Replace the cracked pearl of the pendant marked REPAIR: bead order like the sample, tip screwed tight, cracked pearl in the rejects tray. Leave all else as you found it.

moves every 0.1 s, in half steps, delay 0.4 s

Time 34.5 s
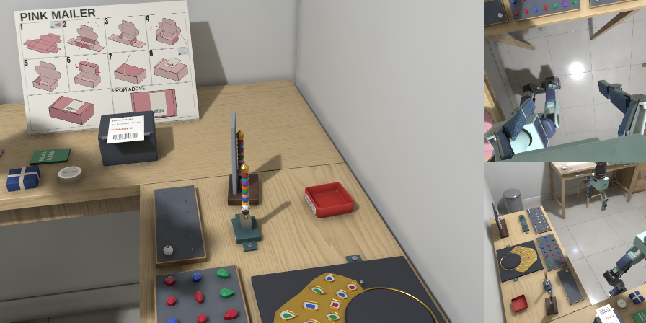C532 R405582343501600500528499404138e334501393

hold
B502498500
B506493500
B512487500
B519481500
B524475500
B528470500
B531468500
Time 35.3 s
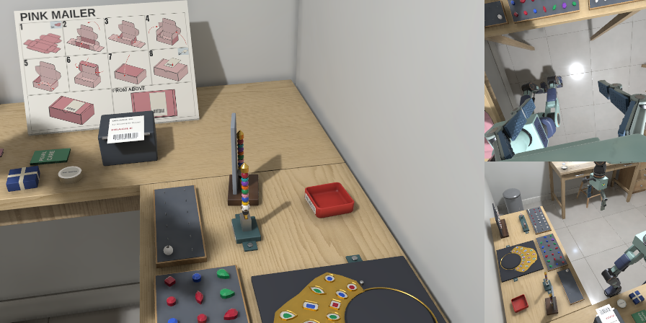C532 R406582342501600499528499404138e335501393

B532467500
B532466499
B532466499
B529469500
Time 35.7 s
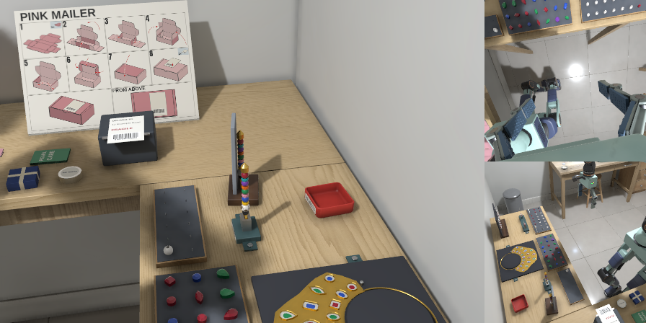C532 R421582333501600500528499404138e347501385

B526473500
B521478500
B517483500
B510489500
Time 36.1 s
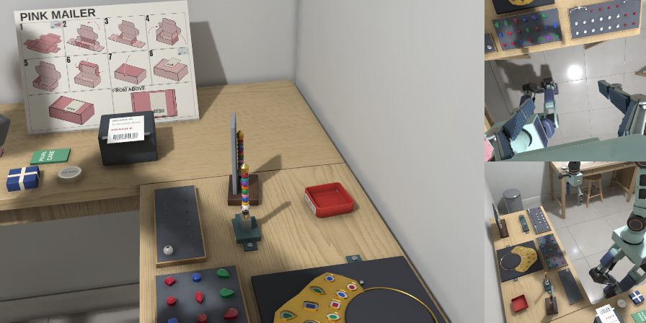C532 R439582323501600500528500404138e365501375

B504496500
hold
hold
hold
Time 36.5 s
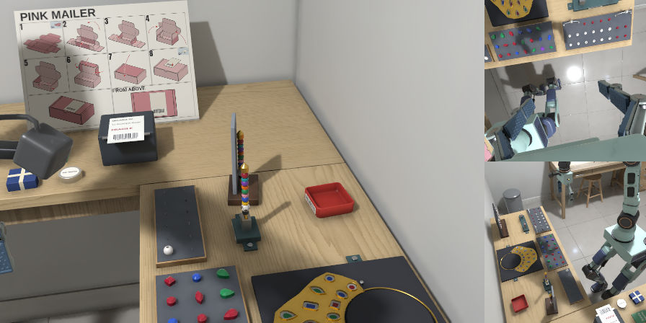C532 R449582317500600500528500404138e378501368

hold
R505502515500510500460
R513504534500520500460
R524506558500524500460
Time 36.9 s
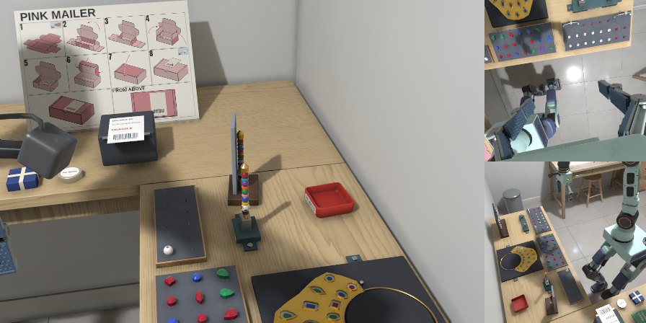C532 R450582316501600500528499404138e379501367

R531510579500524500460
R535510593500526500460
R537510599500528500460
R538510598500528500460
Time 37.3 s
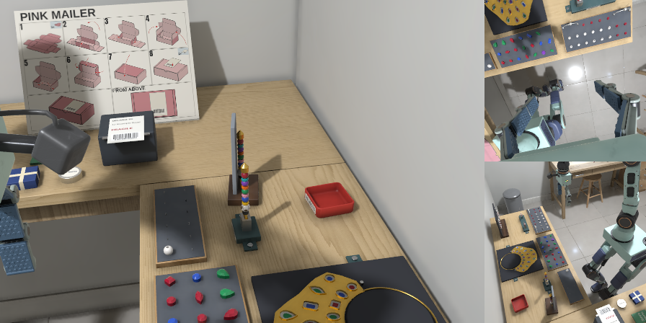C532 R452583321501600500518499402120e378500368

R541512600500528500460
R541512600502530500468
R539512602502530500500
R539512600502530500500
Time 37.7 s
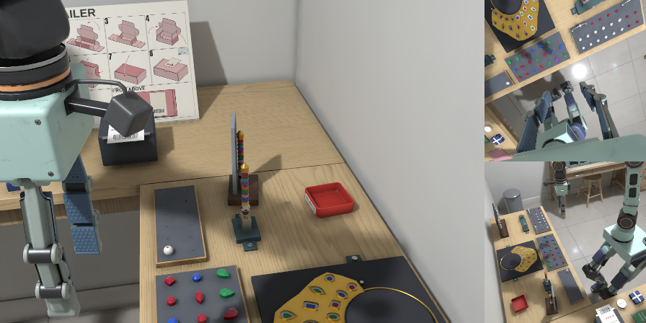C532 R460585342501600499498499400063e378500371

R538510598502532500500
R539512602500532500500
R541512602500532498500
R541512600502532498500
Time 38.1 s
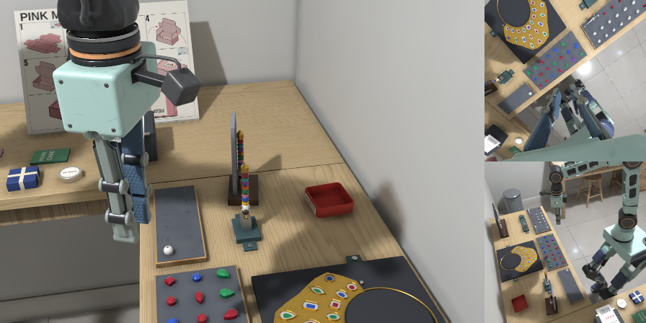C532 R469588364500600499476499403024e383501373

R539510600502532500500
R539512600502530500500
R541514602500530498500
R541516600500528498500
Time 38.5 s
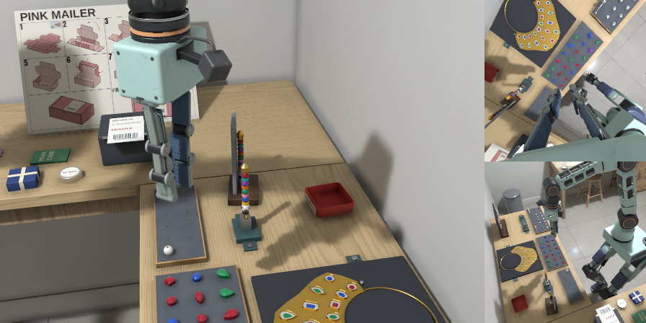C532 R478590387500600499453499412024e392503374

R538520596502528498500e559532529
R537526592502528498500
R533528581502526498500
R523526561502524500500
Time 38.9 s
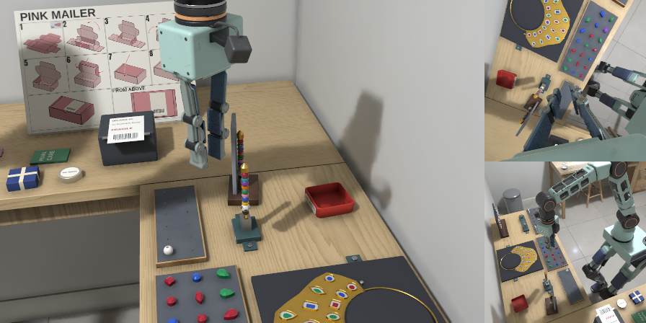C532 R487593409500600499434499425024e404508379

R513522536502520500500
R507512515502512498500
hold
hold
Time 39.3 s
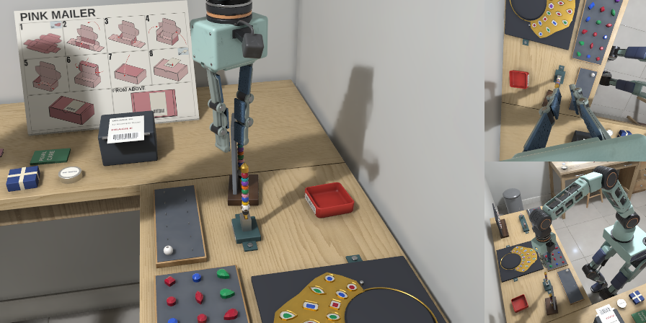C532 R494598427500600499421499438024e417516387

hold
R506508499500500500500
R512514498
R514520497
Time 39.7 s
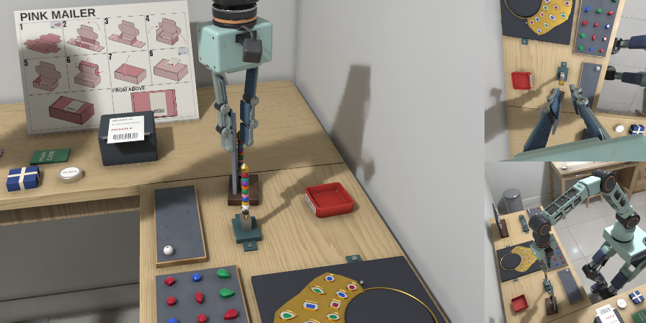C532 R496601432500600500416500446024e420518390

R511522496
R505530497
R502538500
R500536500
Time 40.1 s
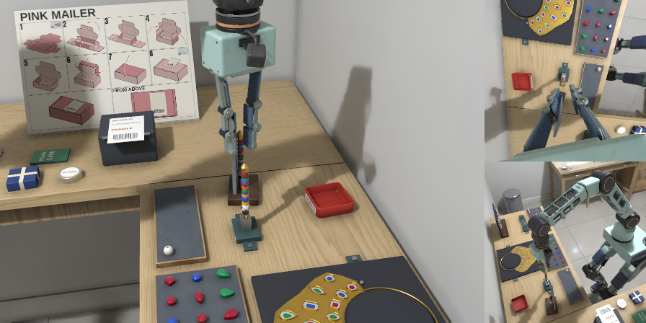C532 R498603431500600500416500446024e421519390

R500528500
hold
R500504500
hold
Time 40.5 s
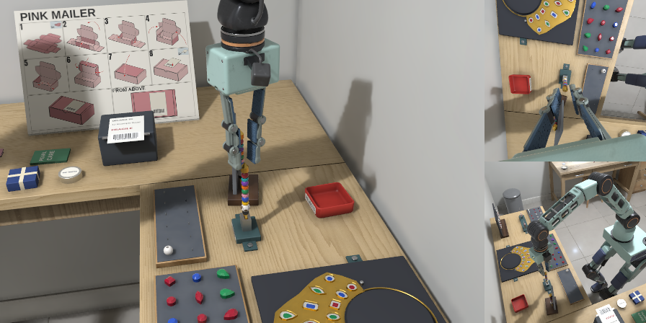C532 R499610431500600500416500446024e423521390

hold
R500500500500500500476
hold
hold
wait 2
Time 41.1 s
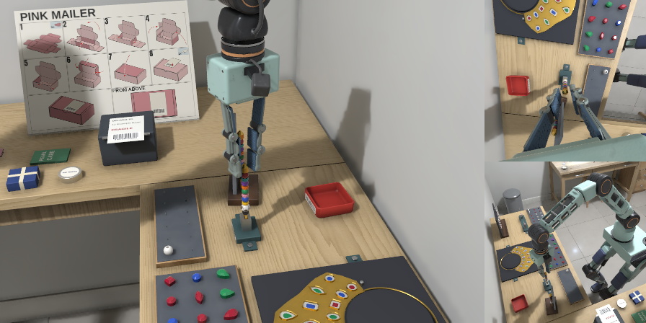C532 R499613431500600500416500446024e424521390

hold
R500500500500488500500
R500500500500468500500
R500500500500442500500
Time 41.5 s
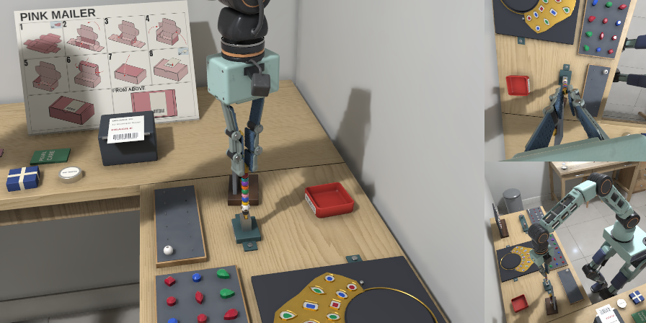C532 R499613431500600500416500446012e424521390

R500500500500414502500
R500500500500398502500
R500500500502396502500e513508473
R500500500502398502500
